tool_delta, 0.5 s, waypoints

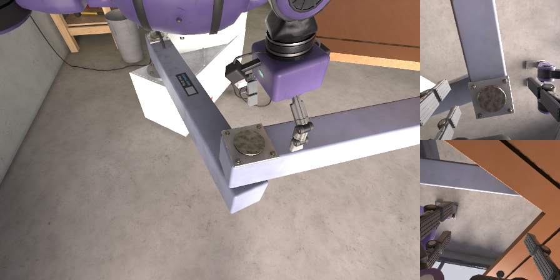R 481 154 299, 0 100 0, 99 0 15, 128. L 140 313 287, 18 98 3, 26 -1 -96, 128. Camera 1151, 0 79 61, 100 0 0

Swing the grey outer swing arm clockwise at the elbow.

done
